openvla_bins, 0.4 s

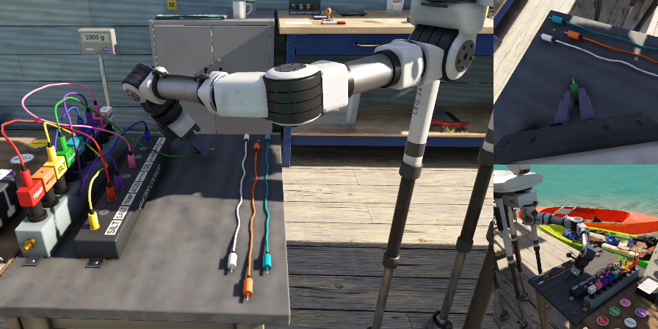R -113 -39 1037, 49 60 64, 54 37 -76, 13. Base. Camera 479, -1 -89 -46

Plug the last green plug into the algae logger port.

122 99 109 92 118 194 15 128 128 128
